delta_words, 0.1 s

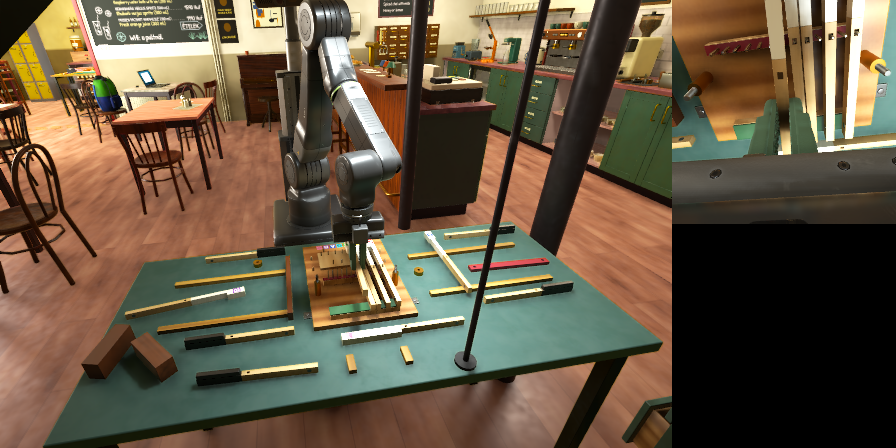R 35 474 658, 1 100 -5, 99 0 11, 9. Base. Camera 1323, -2 49 87, 100 3 0

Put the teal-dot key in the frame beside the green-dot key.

R left 9 down 11 away 12 ccw 2 close 9
